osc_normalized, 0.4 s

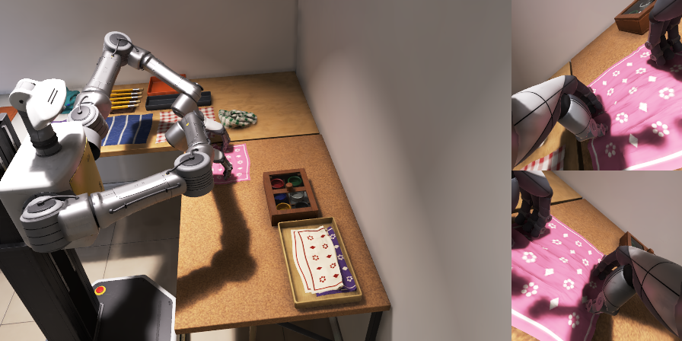R 492 262 800, 2 0 -100, 100 0 2, 52, tips 13 17 134, 25 84 135, 6 85 135, -11 85 132. L 502 434 796, 2 0 -100, -100 1 -2, 30, tips 15 -27 134, 25 -73 135, 6 -73 135, -12 -74 131. Base. Camera 543 -986 1805, 6 78 -63, 99 -11 -4

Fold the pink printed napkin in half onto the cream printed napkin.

[-0.001, -0.002, -0.014, 0.000, -0.005, 0.000, 0.01, 0.000, 0.000, 0.000, 0.000, 0.000, 0.000, 0.000, 0.000, 0.000, 0.000, 0.000, 0.000, 0.000, 0.000, 0.000, 0.000, 0.000, 0.000, 0.35, 0.000, 0.000, 0.000, 0.000, 0.000, 0.000, 0.000, 0.000, 0.000, 0.000, 0.000, 0.000, 0.000, 0.000, 0.000]
